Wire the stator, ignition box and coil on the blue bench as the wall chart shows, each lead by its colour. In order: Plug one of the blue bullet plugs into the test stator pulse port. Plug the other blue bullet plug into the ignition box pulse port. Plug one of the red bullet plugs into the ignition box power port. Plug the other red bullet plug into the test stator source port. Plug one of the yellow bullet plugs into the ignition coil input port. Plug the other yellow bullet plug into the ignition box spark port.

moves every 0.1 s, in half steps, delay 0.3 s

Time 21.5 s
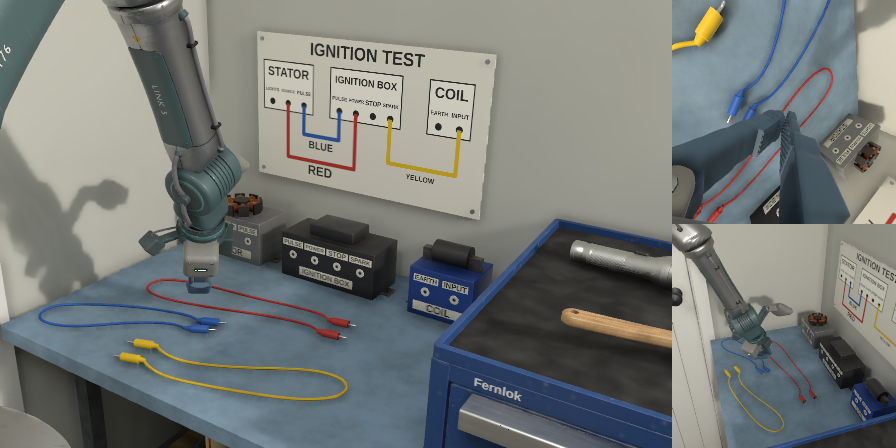C521 R450623498483585551487447584002e443487421

hold
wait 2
R500500484494508498500
R501504466487520494500
R499506449482528490500
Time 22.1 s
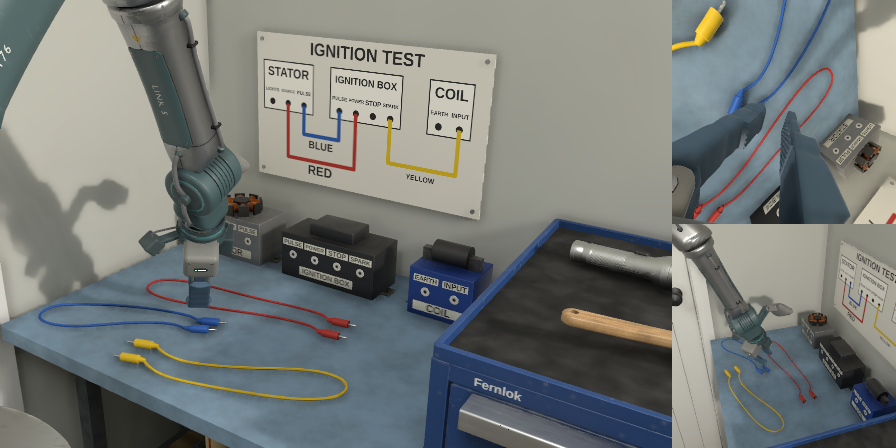C521 R450623498483585551487447584024e443487421

R499508443481532486500
R499508449485524490500
R497508460491512495500
R501504477494504498500
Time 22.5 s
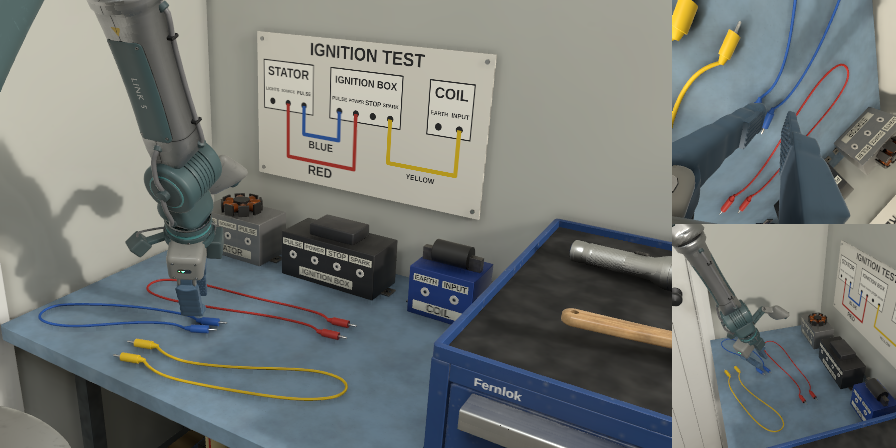C521 R450625491495590543498457590024e440484419

hold
R500500494
R498500496
hold
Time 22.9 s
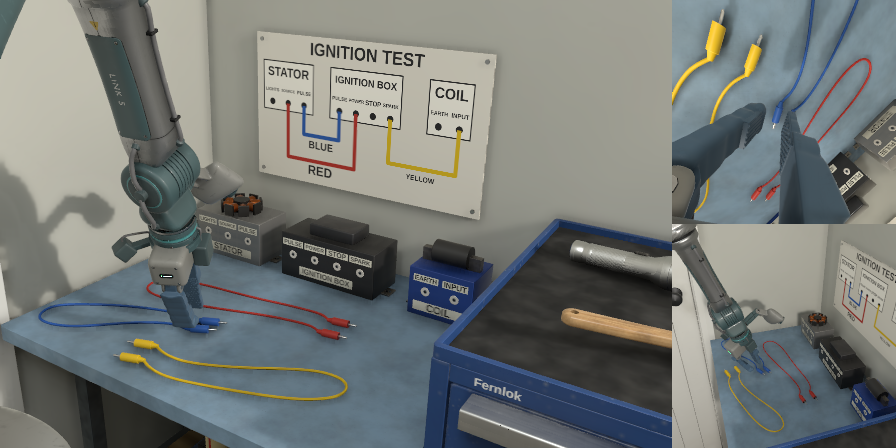C521 R450626484502593538505462592024e436482418

hold
hold
R500516503499500502489
R499532507
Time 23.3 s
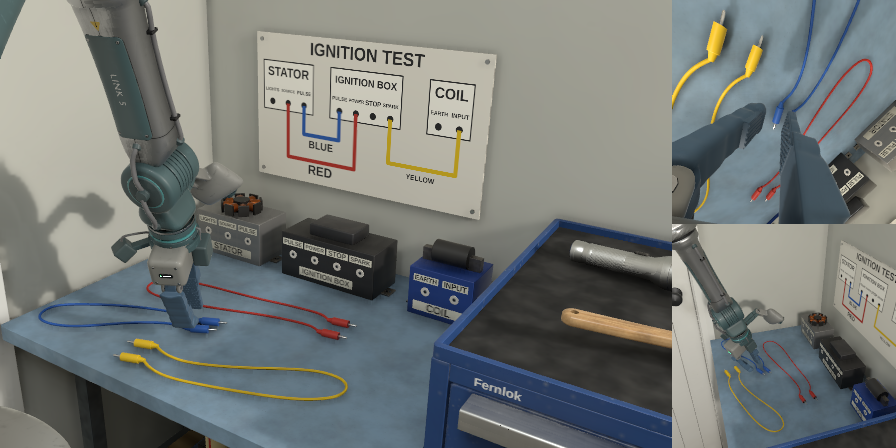C521 R450626484502593537504463593024e436482418

R499540510497500500500
R499534513
R499526507
R499518504
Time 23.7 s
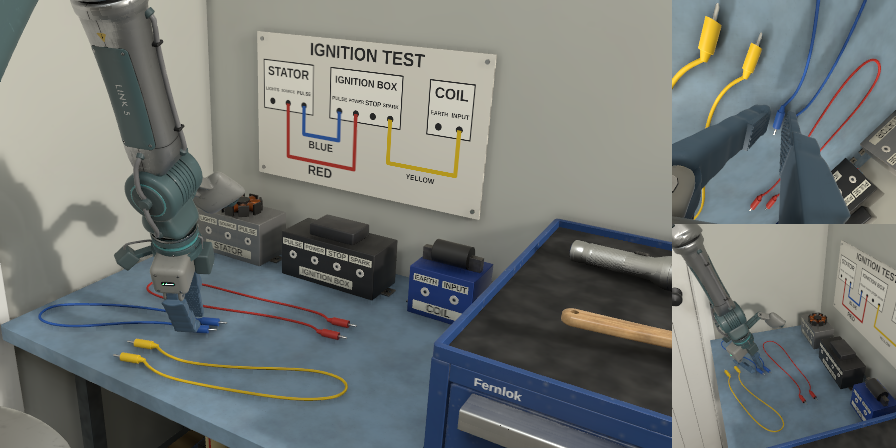C521 R450630485501593536505464593018e437485421

R500512503
R500506500
R500504500
hold
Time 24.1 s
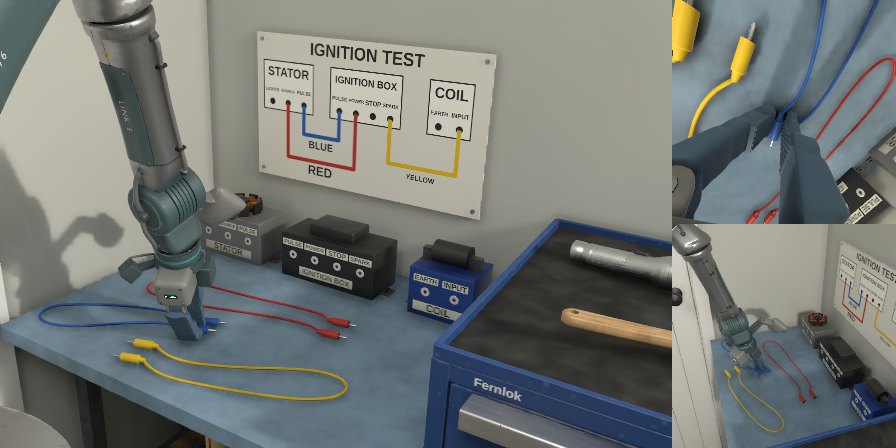C521 R450636488502594535505465593013e438490426

R500504500500500500497
hold
hold
hold
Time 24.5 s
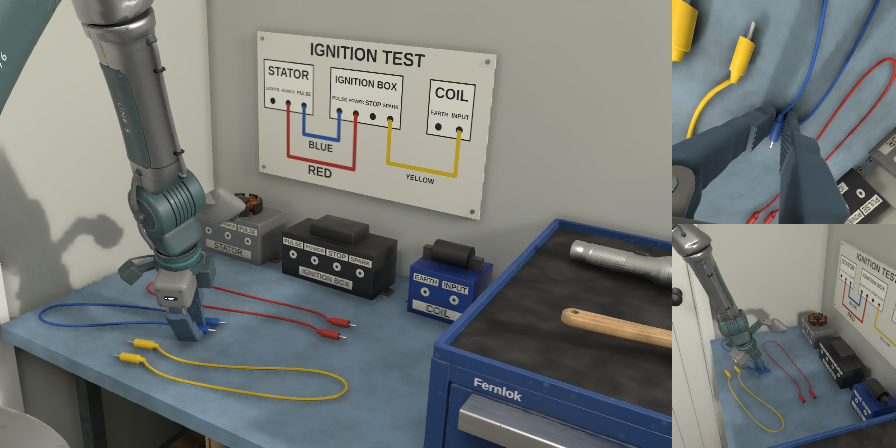C521 R450637488502593536505464593013e438490427

R500504500500500500497
hold
hold
hold
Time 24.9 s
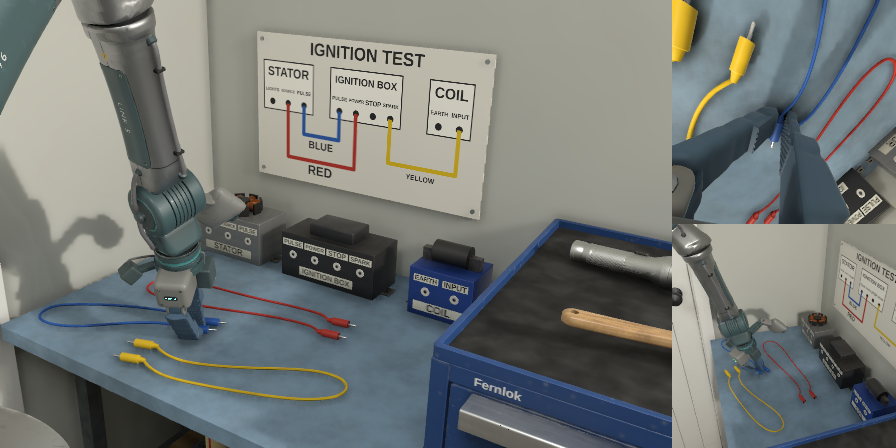C521 R450637488502593536505464593010e438490427

R500480500503498500500
R499456507510494501500
R498440527517482507500
R496440550521466513500
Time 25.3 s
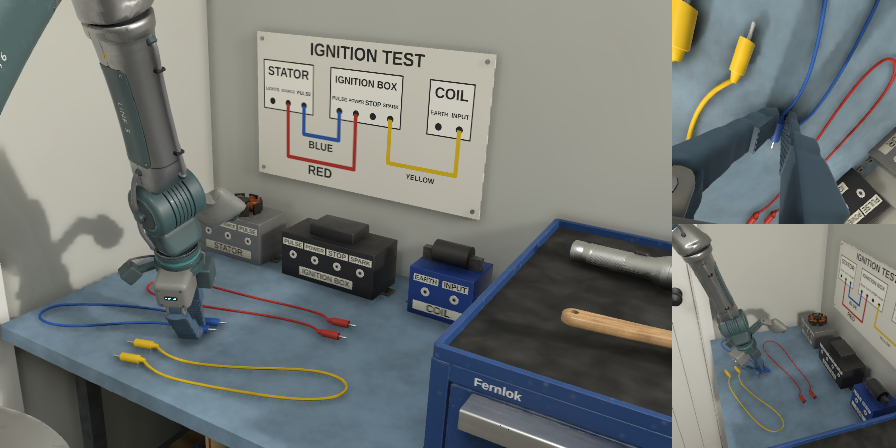C521 R450637488502593536504464593009e438490427

R493456571519452514500
R490474587515446516500
R491486596508440512500
R494492595502434504500
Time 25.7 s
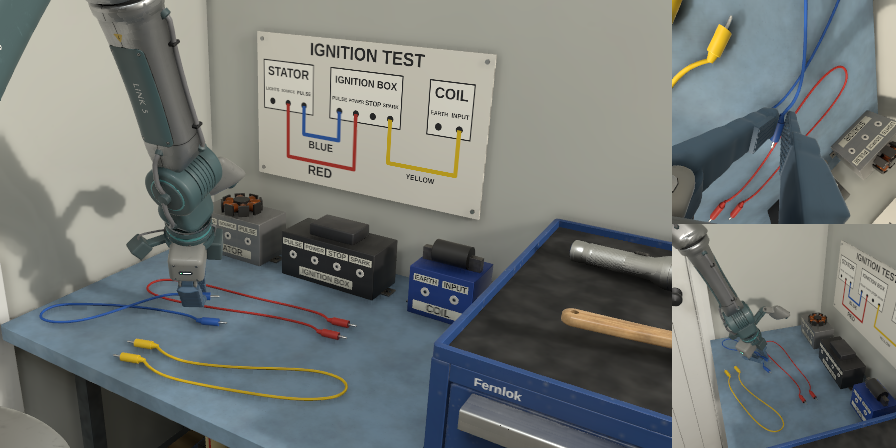C521 R449626495492589545493454589009e440486422

R498498594494432492500
R502502592487432478500
R513508583485444468500
R520514571486458464500
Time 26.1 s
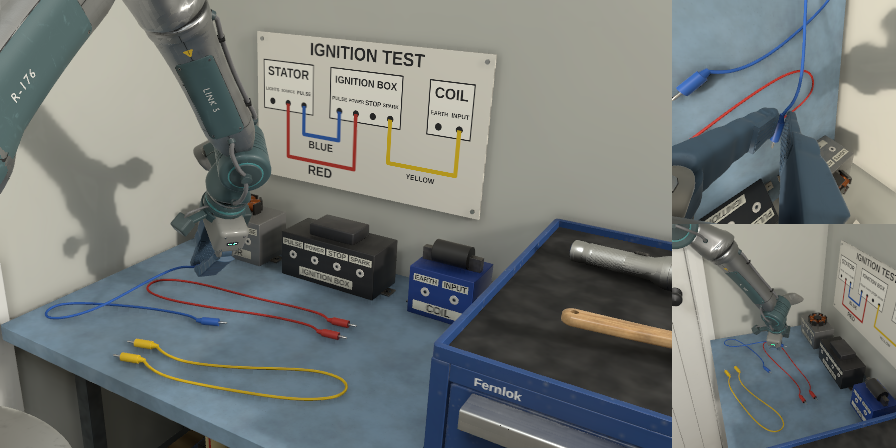C521 R447623517464585537454449573009e447497430

R523516555494476473500
R521516543502492489500
R516508522507500498500
R506502505
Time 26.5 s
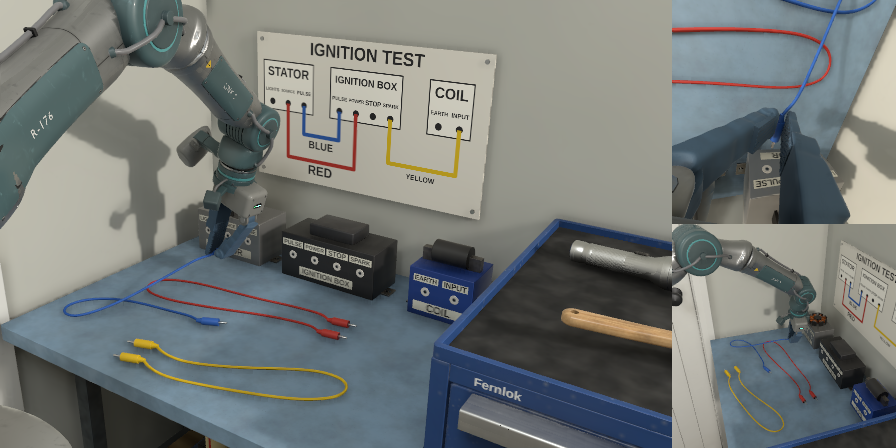C521 R450625535475596513420472553009e444517444

hold
hold
hold
hold
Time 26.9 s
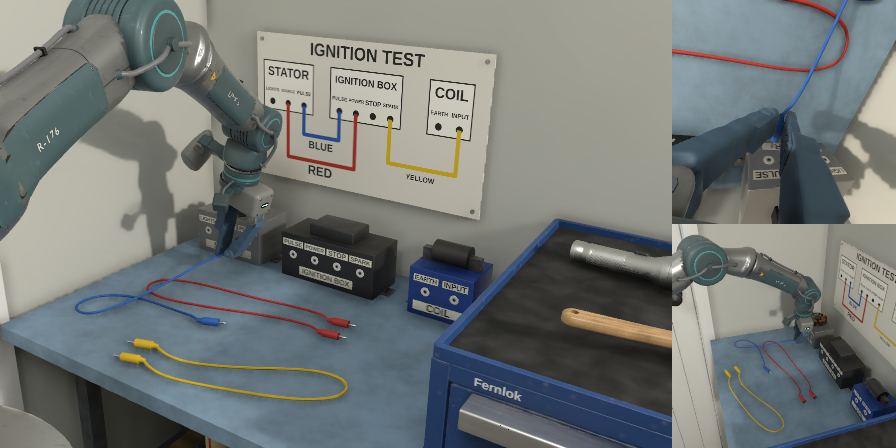C521 R453628539477596515419473551009e444524447

hold
hold
R500496497
R500494497
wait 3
R501496498
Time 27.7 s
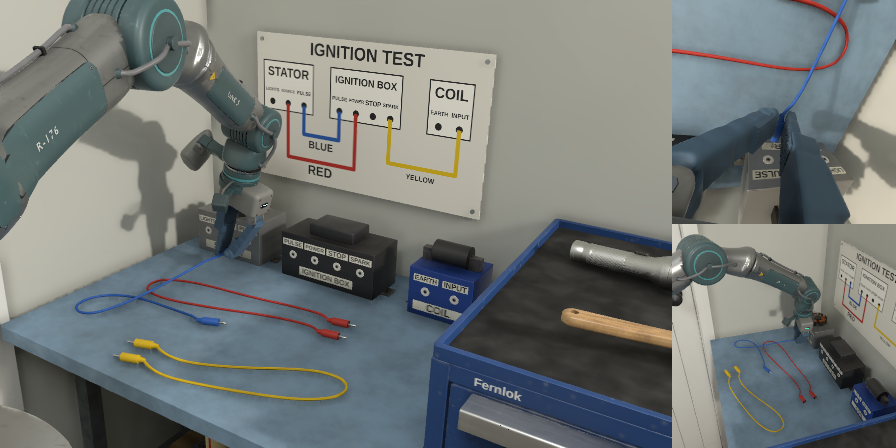C521 R453627539477596515419472551009e444524447

R503496500
R506496502
R506494505500498500500
R506496505
R506496505
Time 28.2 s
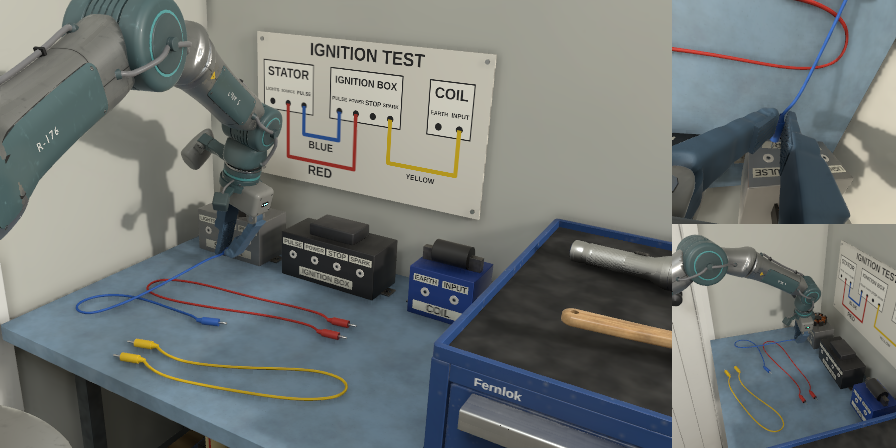C521 R453627540477596515419472551009e444524447

R506496505
R505494507
R505496504
R506496505
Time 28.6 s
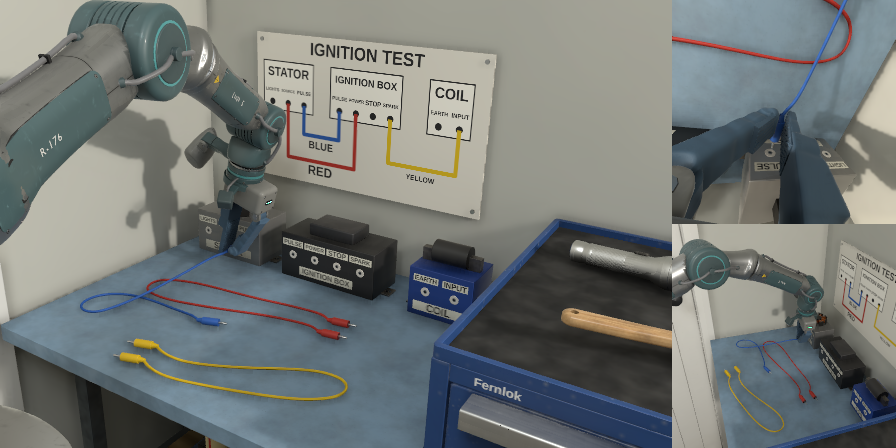C521 R455627542477596515418472550009e445527448

R506498505
R505498507
R506496508
R506496508
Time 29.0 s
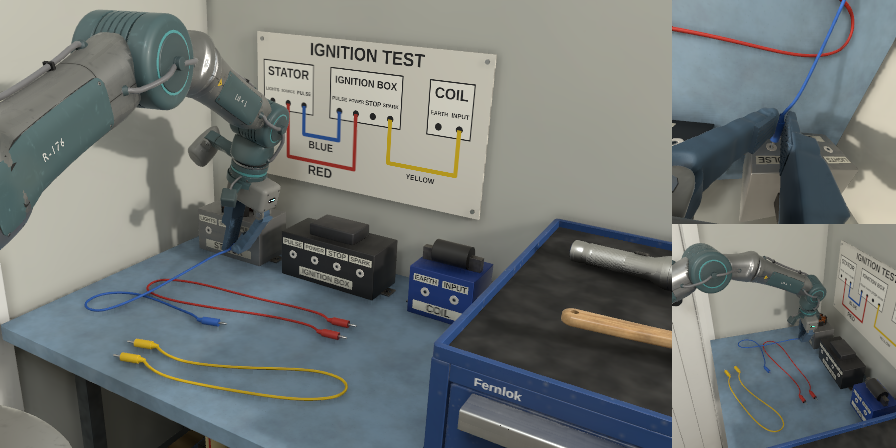C521 R456627543477596515418472550009e445529449

R506496508
R505496504
hold
hold
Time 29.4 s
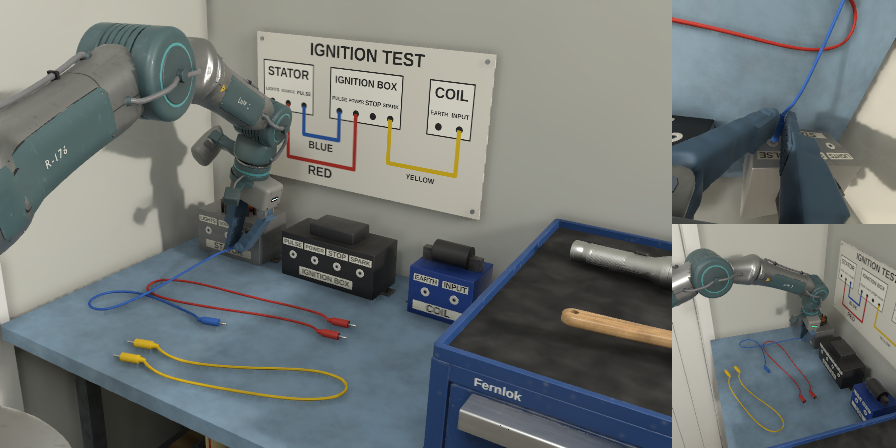C521 R457627545477596514418473551008e446533450

R503496503503498500508
hold
hold
R500496500
R494500495
